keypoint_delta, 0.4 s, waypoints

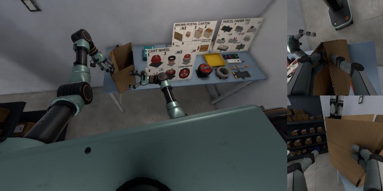R -98 607 416, -95 25 16, 17 0 99, 85, tips 0 -52 145, 12 50 147, -12 50 147. L -231 553 446, 39 90 -20, -90 42 15, 0, tips 0 -2 141, 12 -20 146, -12 -13 145. Base. Camera 814, 0 90 43, 100 0 0

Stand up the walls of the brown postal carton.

R488501541512501461481501473t500499500i500504500m500501500 L513501506489499480486499471t500488493i500525487m500512495 B500500500
